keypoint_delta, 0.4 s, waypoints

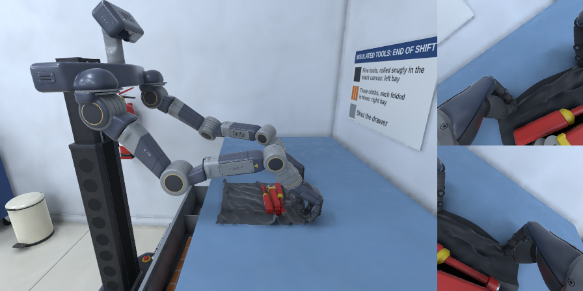R 266 446 653, 0 99 12, 99 1 -11, 0, tips 15 41 125, 21 52 126, 3 50 125, -13 47 122, -28 49 110. L 286 446 844, -3 99 -12, -99 -1 11, 0, tips 14 -40 125, 21 -51 126, 4 -50 125, -12 -47 122, -28 -49 109. Base. Camera 1282, -1 30 95, 100 4 0

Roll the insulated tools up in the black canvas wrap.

R497495500502500500502500500t503524490i499486494m501496498r500501500l500500500 L499496500500500501500500501t504476490i499513495m500504498r500499500l500500500 B500500500
